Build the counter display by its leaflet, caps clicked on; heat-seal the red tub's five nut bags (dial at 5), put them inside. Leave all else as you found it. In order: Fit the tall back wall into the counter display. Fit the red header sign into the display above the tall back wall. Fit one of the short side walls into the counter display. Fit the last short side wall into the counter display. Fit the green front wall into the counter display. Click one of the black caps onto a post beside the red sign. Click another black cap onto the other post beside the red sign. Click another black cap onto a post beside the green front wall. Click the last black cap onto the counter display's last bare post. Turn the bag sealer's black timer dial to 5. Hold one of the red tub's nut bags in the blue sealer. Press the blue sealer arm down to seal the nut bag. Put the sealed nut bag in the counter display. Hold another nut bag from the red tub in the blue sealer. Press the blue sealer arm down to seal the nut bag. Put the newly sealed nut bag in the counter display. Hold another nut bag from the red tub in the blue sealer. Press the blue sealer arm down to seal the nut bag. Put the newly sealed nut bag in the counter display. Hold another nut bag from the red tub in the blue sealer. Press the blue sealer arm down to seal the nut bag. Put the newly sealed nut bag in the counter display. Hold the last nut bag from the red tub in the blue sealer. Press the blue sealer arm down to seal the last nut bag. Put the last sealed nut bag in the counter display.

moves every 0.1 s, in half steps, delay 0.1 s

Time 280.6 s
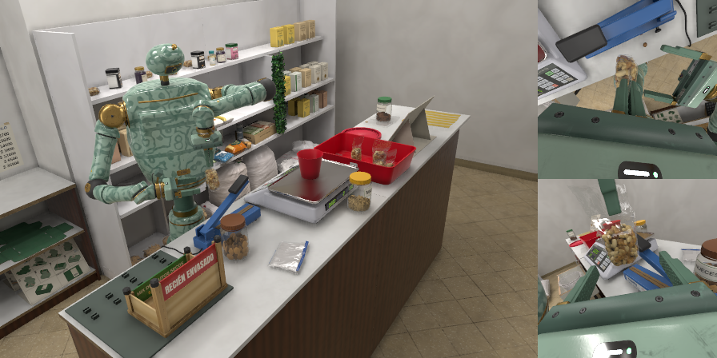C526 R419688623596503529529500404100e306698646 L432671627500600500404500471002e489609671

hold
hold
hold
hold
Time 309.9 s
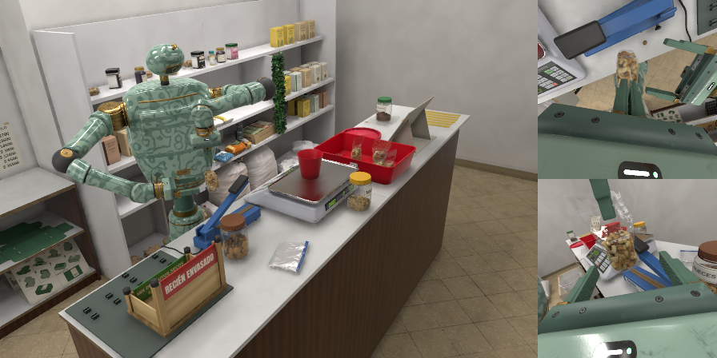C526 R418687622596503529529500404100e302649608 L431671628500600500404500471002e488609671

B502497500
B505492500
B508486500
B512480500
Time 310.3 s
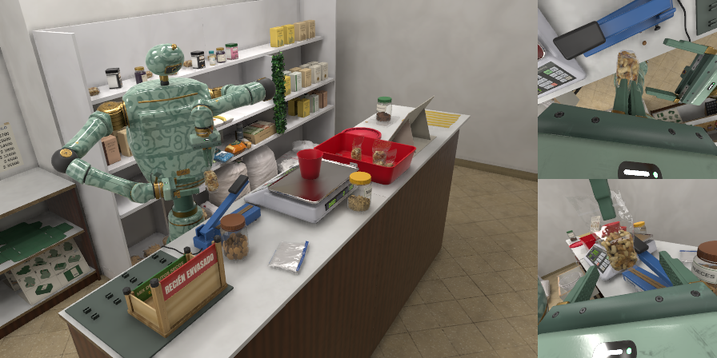C526 R417687620596504529529500404100e300649605 L430671627500600500404500471002e486609668

B515474500
B518469500
B521464501
B524460501
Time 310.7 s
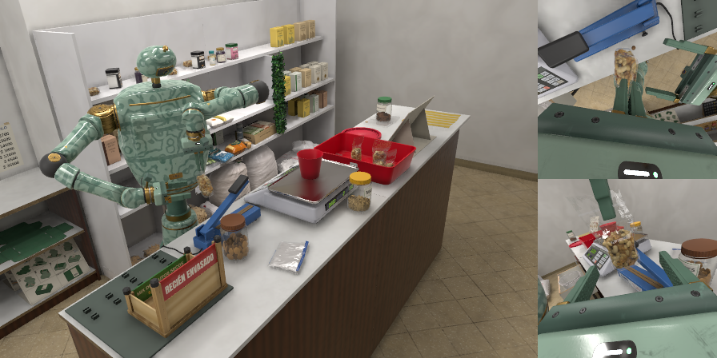C526 R409687609596503529529500404100e291649593 L421671616500600500404500471002e477609657

B526457500
B527455500
B528453500
B528452500
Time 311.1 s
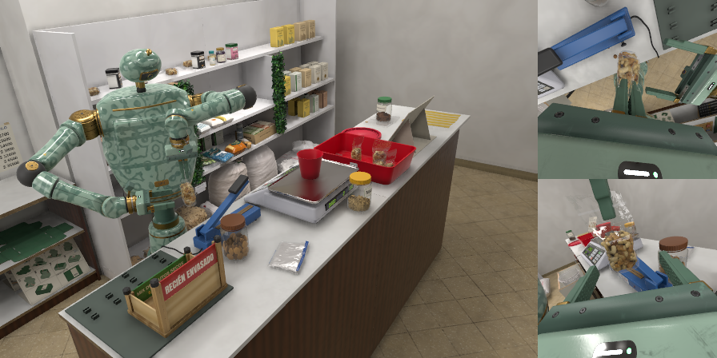C526 R396687592595503530530500404100e278649575 L409671598500600500404500471002e464609639

B529451500
B529451501
B528453501
B526456500
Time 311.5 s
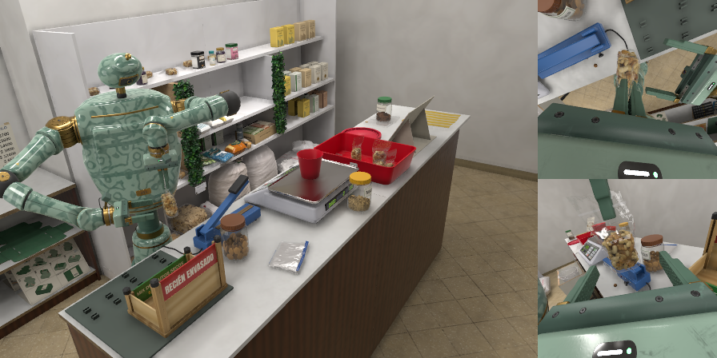C526 R382687573595503530530500405100e264649556 L394671579500600500404500471002e450609620

B524458500
B523462500
B520466500
B517471500
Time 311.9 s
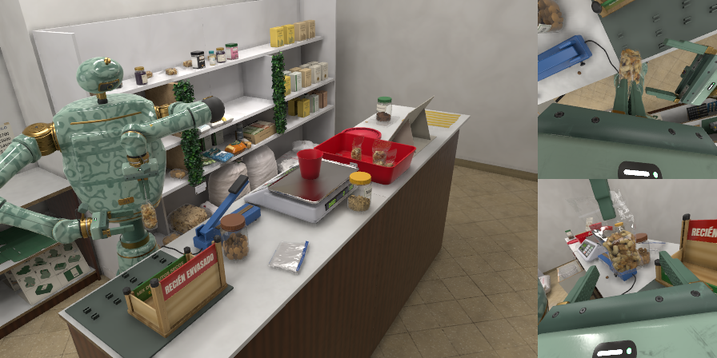C526 R370687557595503530530500405100e253649541 L382671564500600500404500471002e438609605

B514476500
B511482500
B507488500
B504494500
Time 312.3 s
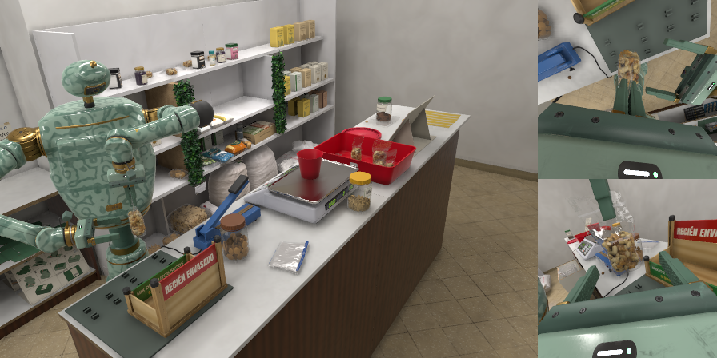C526 R363687548595503530530500405100e247649534 L376671555500600500404500471002e433609598

hold
hold
hold
hold
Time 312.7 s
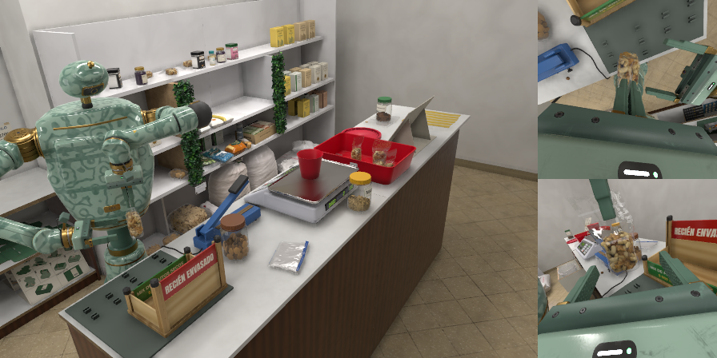C526 R363687548595503530530500405100e247649533 L375671554500600500404500471002e433609597

hold
hold
hold
hold
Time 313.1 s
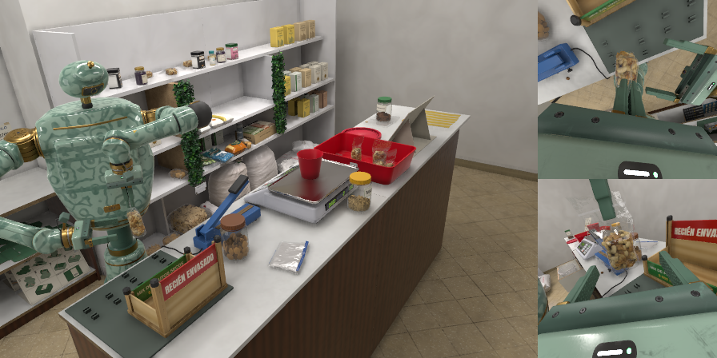C526 R363687547595503530530500405100e247649533 L375671554500600500404500471002e433609597

hold
L519502487500510500500
L540506472500522500500
L558508461500530500500
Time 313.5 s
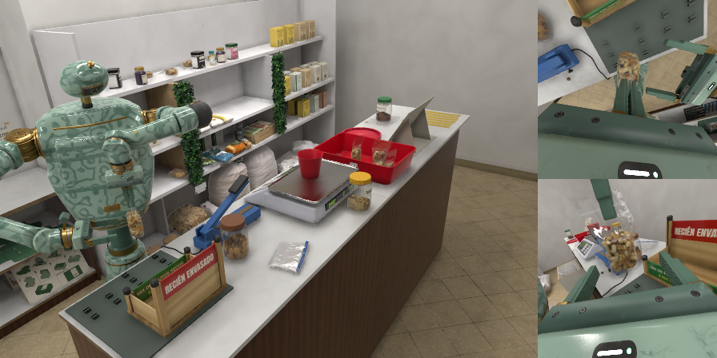C526 R363687548595503530530500405100e247649533 L378671552500600500403500476002e434611598

L569510456498536500500
L573510452498538500500
L573510450498538498500
L573510450498538498500
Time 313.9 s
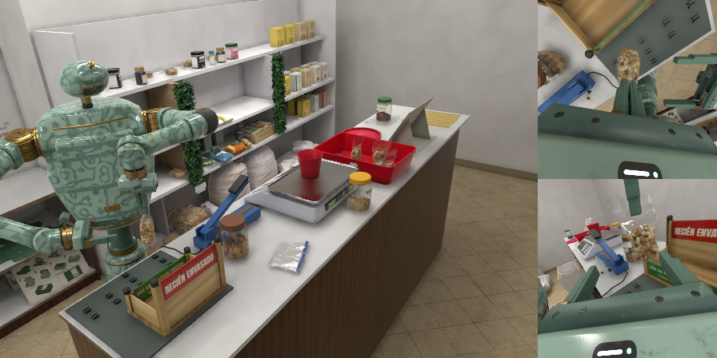C526 R363687548595503530530500405100e247649533 L392674543499600500400499501002e438618599

L573510452500538498500
L571510454500540500500
L569510454498540500500
L562510460498536498500
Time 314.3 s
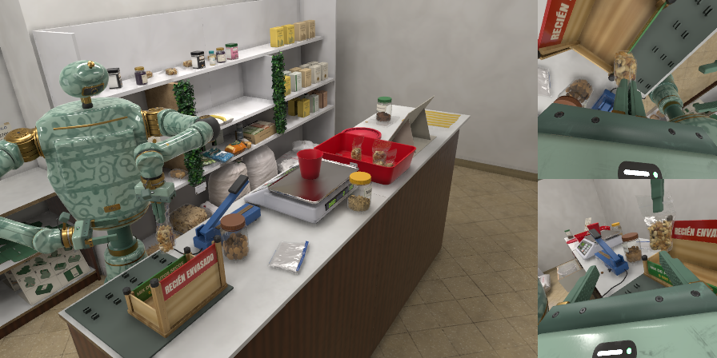C526 R363687548595503530530500405100e247649533 L408676533499600501404499530002e437625598

L558510463498534498500
L560512465498532498500
L562514470498528500500
L554512475498524500500
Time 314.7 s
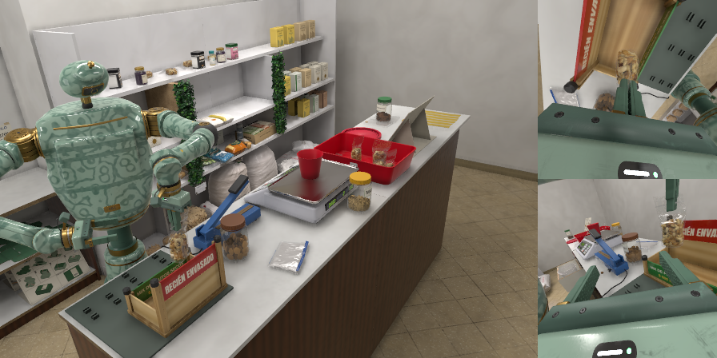C526 R363687548595503530530500405100e247649533 L421679525499600501414499552002e435630595

L541510484498520498500
L521504491498512498500
hold
L500498500
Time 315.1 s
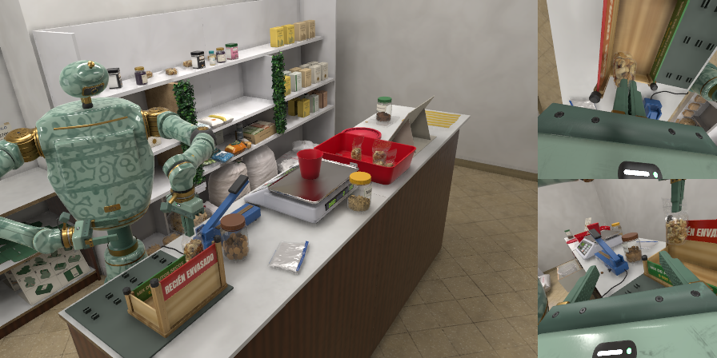C526 R363687548595503530530500405100e247649533 L428681522500600500421499561002e434631594

hold
hold
hold
hold
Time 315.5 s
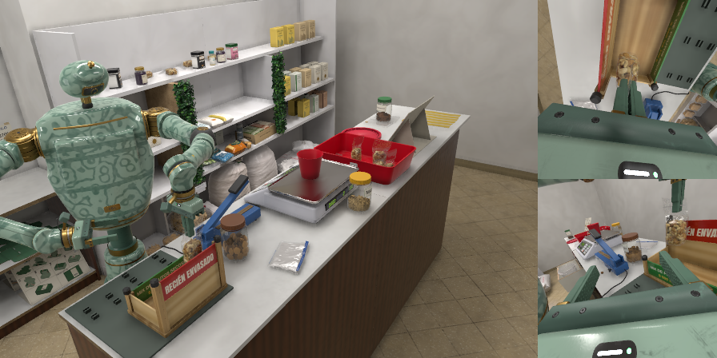C526 R363687548595503530530500405100e247649533 L429681522500600500421500561002e434631594

hold
hold
hold
hold
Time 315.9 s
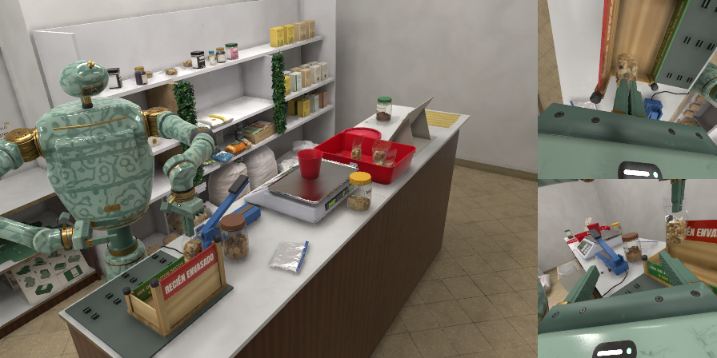C526 R363687548595503530530500405100e247649533 L428681522500600500421500561002e434631594

hold
hold
hold
hold
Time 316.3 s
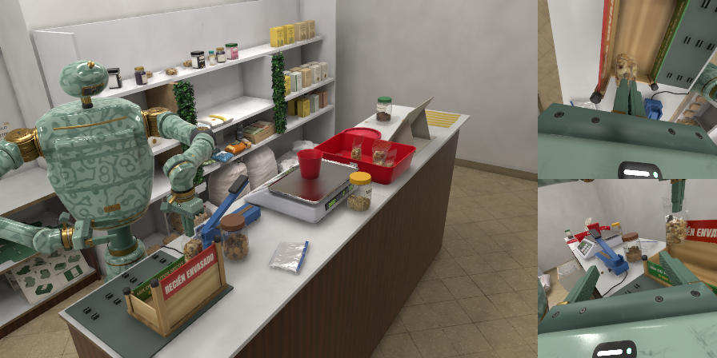C526 R363687548595503530530500405100e247649533 L428681522500600500421500561002e434631594

hold
hold
hold
hold
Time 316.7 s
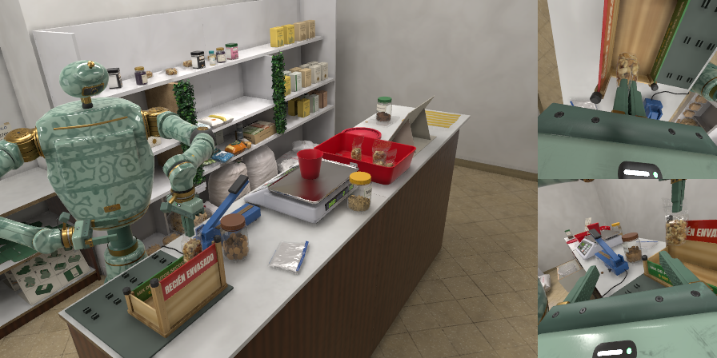C526 R363687548595503530530500405100e247649533 L428681522500600500421500561002e434631594

hold
hold
hold
hold
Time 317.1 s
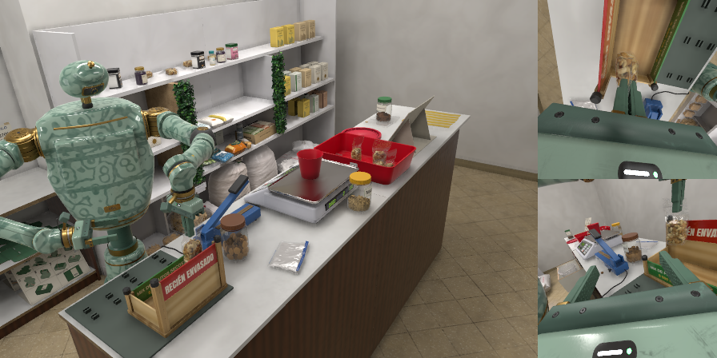C526 R363687548595503530530500405100e247649533 L428681522500600500421500561002e434631594

hold
hold
hold
hold
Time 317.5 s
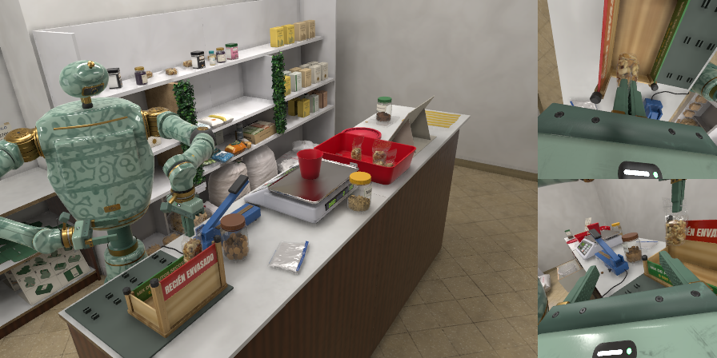C526 R363687548595503530530500405100e247649533 L428681522500600500421500561002e434631594

hold
hold
hold
hold
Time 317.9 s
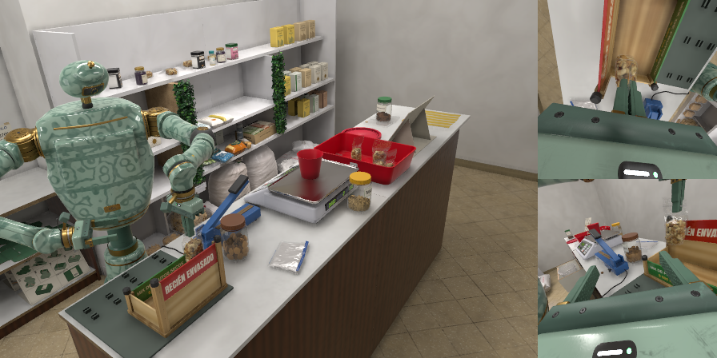C526 R363687548595503530530500405100e247649533 L428681522500600500421500561002e434631594

hold
hold
hold
hold
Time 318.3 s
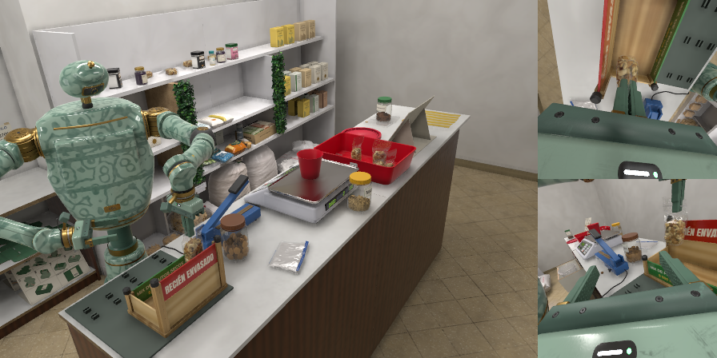C526 R363687548595503530530500405100e247649533 L428681522500600500421500561002e434631594

hold
hold
hold
hold
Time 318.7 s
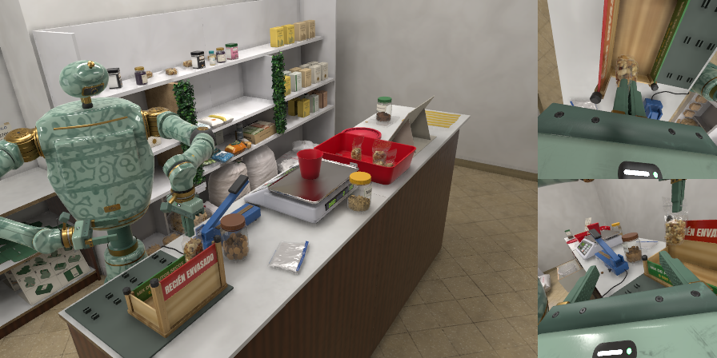C526 R363687548595503530530500405100e247649533 L428681522500600500421500561002e434631594

hold
hold
hold
hold
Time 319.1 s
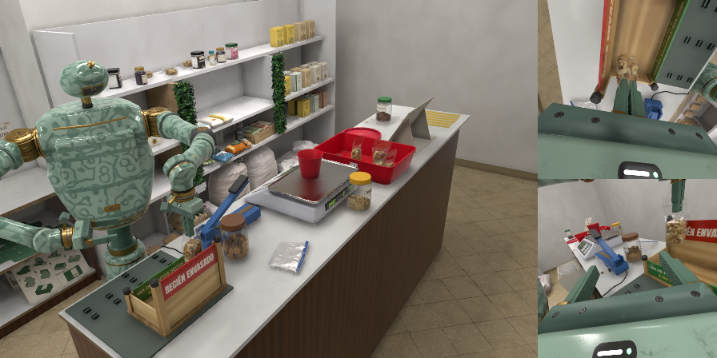C526 R363687548595503530530500405100e247649533 L428681522500600500421500561002e434631594

hold
L500524502
L500550502
L500570502
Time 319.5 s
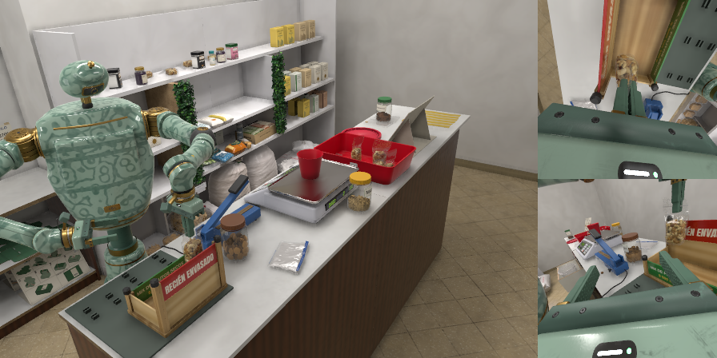C526 R363687548595503530530500405100e247649533 L428686522500600501421499561002e434634594

L502572502
L506566502
L510554503
L518538505
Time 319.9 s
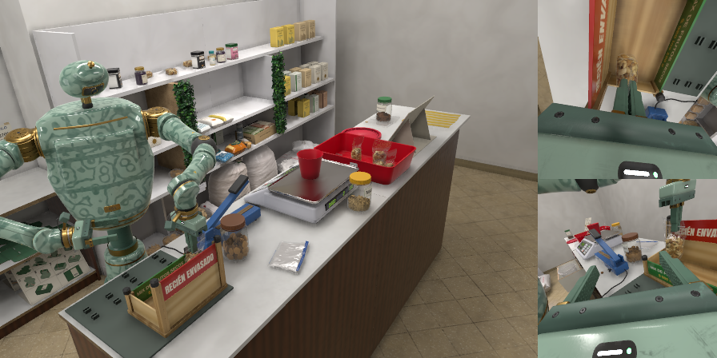C526 R363687548595503530530500405100e247649533 L429699523500600501421499561002e433642594

L524526507
L522520507
L514518505
L506518500
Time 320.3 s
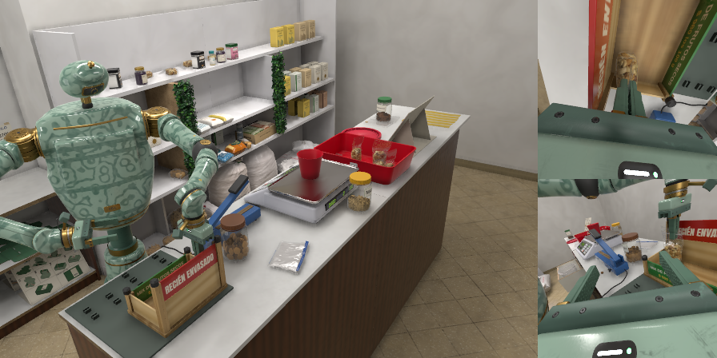C526 R363687548595503530530500405100e247649533 L434705524500600500421500561002e434645596

L500518500
hold
hold
hold
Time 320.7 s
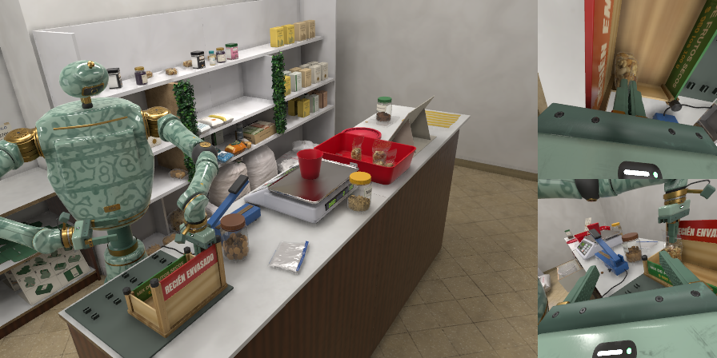C526 R363687547595503530530500405100e247649533 L434708524500600500421500561002e433646596

hold
L500500500500500500518
hold
hold
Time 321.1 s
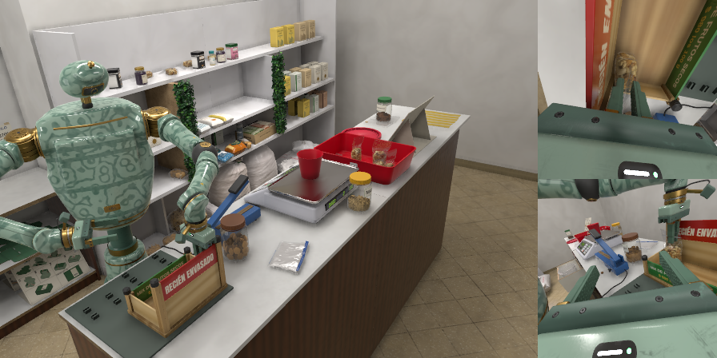C526 R363687548595503530530500405100e247649533 L434708524500600500421500561020e433646595

hold
hold
L498480502
L500452502
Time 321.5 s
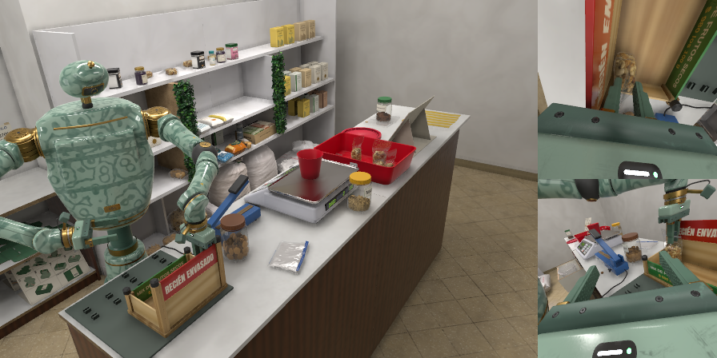C526 R363687548595503530530500405100e247649533 L434707524500600500421500561020e434645596

L500426502
L498412502
L496400506
L495394512500498500503
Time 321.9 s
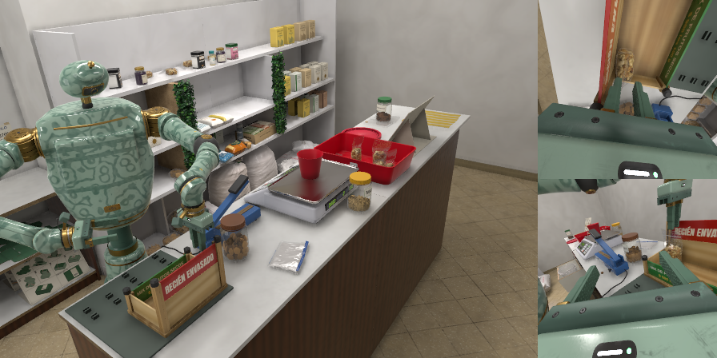C526 R363687548595503530530500405100e247649533 L434689524500600500421500561020e436637596

L510406529
L535428552500498500504
L558458571
L573484582502498500503
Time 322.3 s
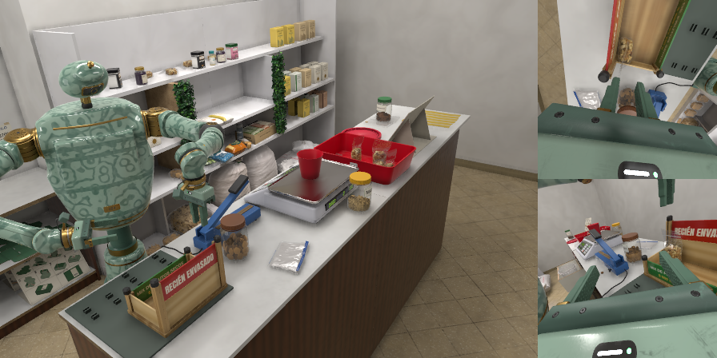C526 R363687547595503530530500405100e247649533 L440674533500600499420501560026e444629605

L577496585
L577500585502498500503
L577502585
L577502587502496500503
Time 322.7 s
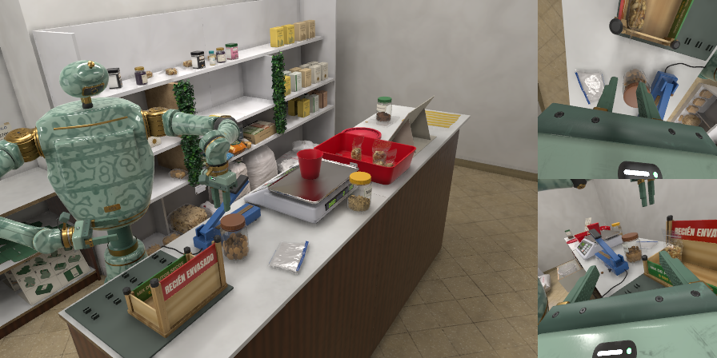C526 R363687547595503530530500405100e247649533 L458673553500600499419501559035e454630623

L577500585
L577500585502498500503
L577500585502498500500
L575500582500496500503
